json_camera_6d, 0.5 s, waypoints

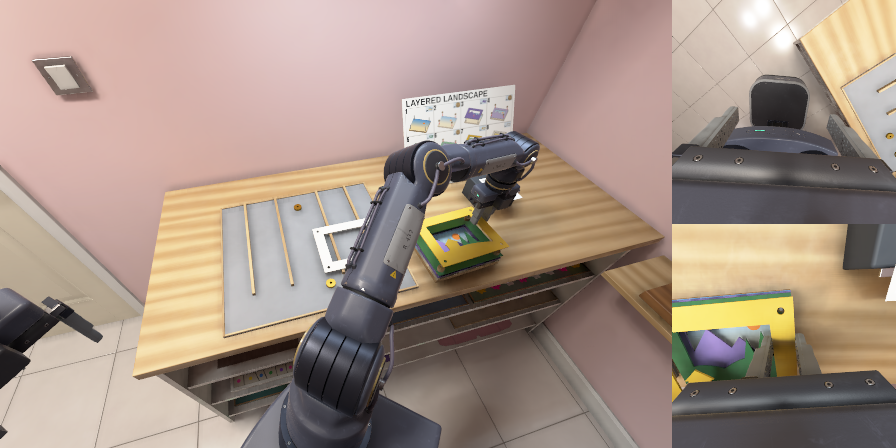R 408 -17 831, 0 67 74, 95 -24 22, 27. L -362 191 366, 0 67 74, 43 -67 61, 110. Base. Head -64 48. Camera 691, 0 -67 -74
{"right": {"position": [0.408, -0.017, 0.831], "rotation": [-0.325, -0.700, 0.636, 0.946, -0.240, 0.219], "gripper": 0.027}, "left": {"position": [-0.362, 0.191, 0.366], "rotation": [-0.902, -0.318, 0.290, 0.431, -0.668, 0.607], "gripper": 0.110}, "base": [0.000, 0.000, 0.000], "head": [-1.126, 0.833]}

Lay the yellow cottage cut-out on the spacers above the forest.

{"right": {"position": [0.408, -0.010, 0.839], "rotation": [-0.317, -0.702, 0.638, 0.949, -0.235, 0.213], "gripper": 0.000}, "left": {"position": [-0.362, 0.191, 0.366], "rotation": [-0.903, -0.319, 0.289, 0.431, -0.668, 0.607], "gripper": 0.110}, "base": [0.000, 0.000, 0.000], "head": [-1.123, 0.834]}
